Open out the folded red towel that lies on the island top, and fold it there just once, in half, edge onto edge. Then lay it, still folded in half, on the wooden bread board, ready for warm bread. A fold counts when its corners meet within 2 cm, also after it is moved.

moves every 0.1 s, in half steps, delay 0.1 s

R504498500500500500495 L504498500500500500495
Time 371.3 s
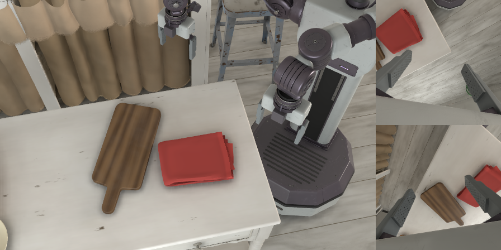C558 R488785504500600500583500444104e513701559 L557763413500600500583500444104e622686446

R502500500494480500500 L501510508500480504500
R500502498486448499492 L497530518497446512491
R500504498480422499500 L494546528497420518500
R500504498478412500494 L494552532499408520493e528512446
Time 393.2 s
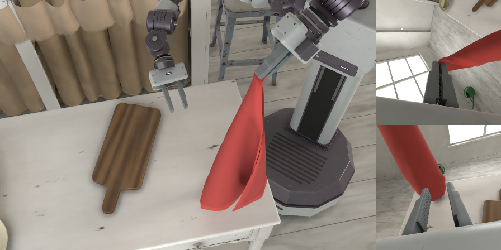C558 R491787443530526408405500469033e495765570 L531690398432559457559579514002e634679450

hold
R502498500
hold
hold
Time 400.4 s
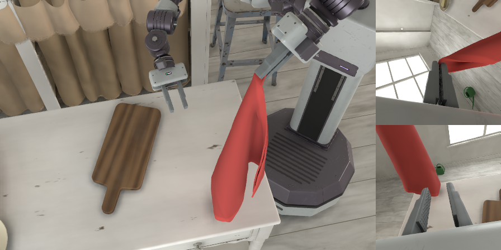C558 R491787443530526408405500469033e495765570 L531690398432559457559579515002e634679450

hold
hold
hold
hold
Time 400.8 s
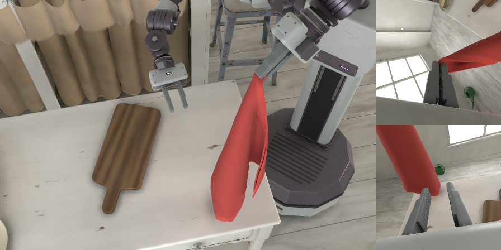C558 R491787443530526408405500469033e495765570 L531690398432559457559579515002e634679450

hold
hold
hold
hold
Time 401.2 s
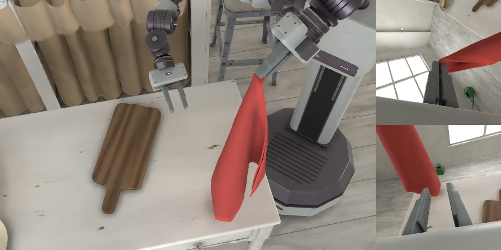C558 R491787443530526408405500469033e495765570 L531690398432559457559579515002e634679450

hold
hold
hold
hold
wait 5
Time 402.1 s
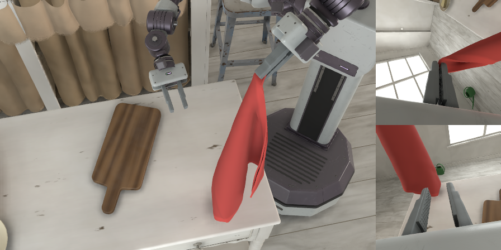C558 R491787443530526408405500469033e495765570 L531690398432559457559579515002e634679450

hold
hold
hold
hold
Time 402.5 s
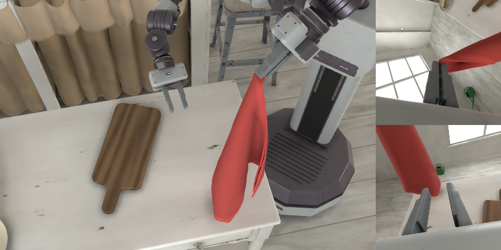C558 R491787443530526408405500469033e495765570 L531690398432559457559579515002e634679450

hold
L506498502502500502500
L510492505516490505500
L515486509529478510500
L517482513539470513500
L519482513541468513500
